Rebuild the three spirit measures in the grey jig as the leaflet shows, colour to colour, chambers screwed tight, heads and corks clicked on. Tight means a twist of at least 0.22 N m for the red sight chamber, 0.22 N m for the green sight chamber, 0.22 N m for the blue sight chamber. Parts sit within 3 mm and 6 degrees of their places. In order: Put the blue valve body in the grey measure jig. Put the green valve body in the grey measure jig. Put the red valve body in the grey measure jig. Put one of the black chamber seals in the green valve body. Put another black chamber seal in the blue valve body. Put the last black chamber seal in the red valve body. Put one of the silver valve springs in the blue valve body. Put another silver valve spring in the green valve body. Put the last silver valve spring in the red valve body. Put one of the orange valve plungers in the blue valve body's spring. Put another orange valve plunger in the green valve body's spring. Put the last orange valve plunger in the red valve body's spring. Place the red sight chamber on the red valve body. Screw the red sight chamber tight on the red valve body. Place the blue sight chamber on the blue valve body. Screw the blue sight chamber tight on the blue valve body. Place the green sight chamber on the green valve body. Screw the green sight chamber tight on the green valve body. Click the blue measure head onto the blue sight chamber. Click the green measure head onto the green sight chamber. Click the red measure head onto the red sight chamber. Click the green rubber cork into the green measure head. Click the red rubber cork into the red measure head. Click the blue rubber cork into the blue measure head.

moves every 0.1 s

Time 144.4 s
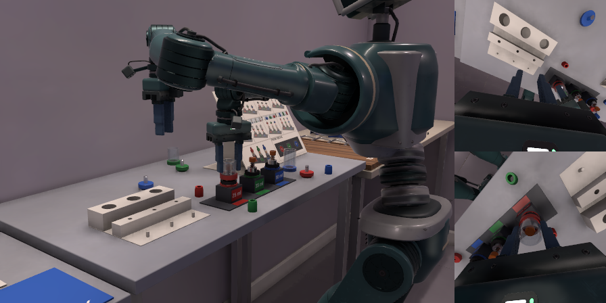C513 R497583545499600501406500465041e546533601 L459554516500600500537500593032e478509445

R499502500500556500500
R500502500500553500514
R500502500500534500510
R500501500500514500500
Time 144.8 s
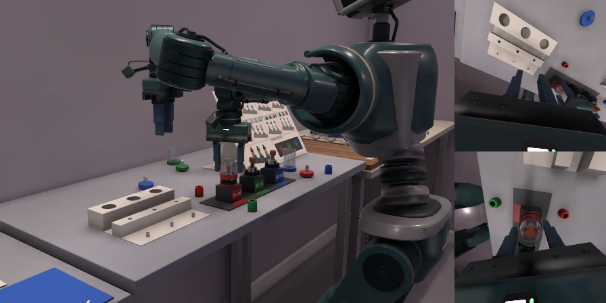C513 R497584545499600501404499529051e546535601 L459554516500600500537500593032e478509445

hold
R500499500500497500500
R500500500500477500500
R500500500500456500500
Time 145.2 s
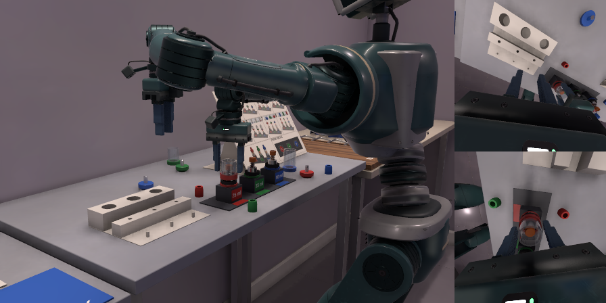C513 R497584545499600501402499522051e546535601 L459554516500600500537500593032e478509445

R500500500500445500500
R500499500500443500500
R500500500500443500500
R500500500500444500500
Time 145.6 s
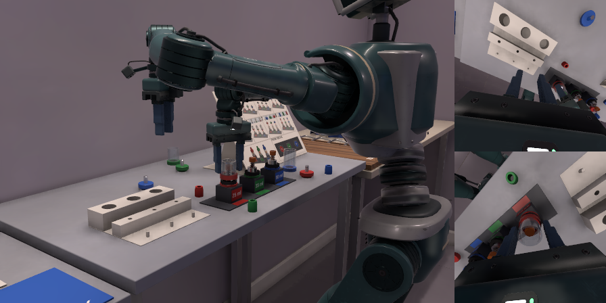C513 R497584544499600501416500446051e546533601 L459554516500600500537500593032e478509445

R500500500500443500500
R500500500500443500500
R500500500500443500500
R500500500500443500500
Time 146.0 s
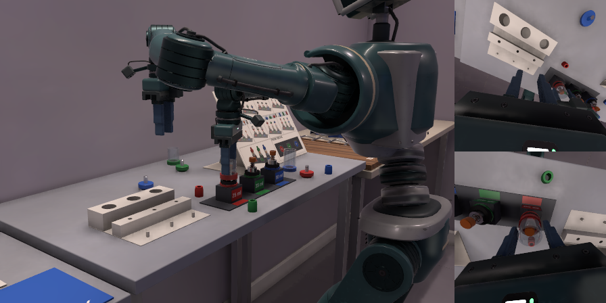C513 R497584545499600501483501402051e545531601 L459554516500600500537500593032e478509445

R500500500500443500500
R500500500500444500500
R500500500499444500500
R500500500499444500500
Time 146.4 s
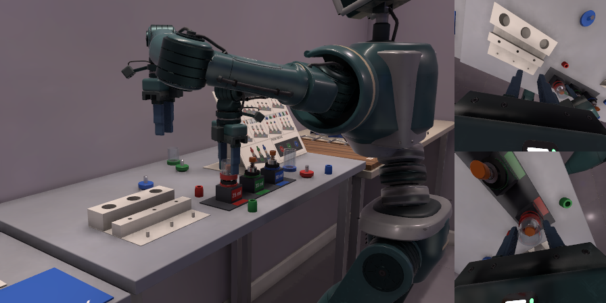C513 R497584544499600501559501420051e545530601 L459554516500600500537500593032e478509445

R500500500500442500500
R500500500500442500500
R500500500500443500500
R500500500500444500500
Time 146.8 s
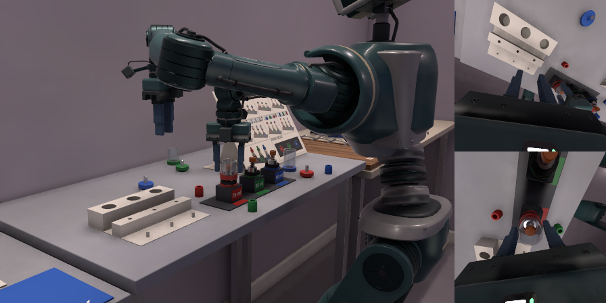C513 R497584545499600501599501489051e545528601 L459554516500600500537500593032e478509445

R500500500500443500500
R500500500500443500500
R500500500500443500500
R500499500500444500500
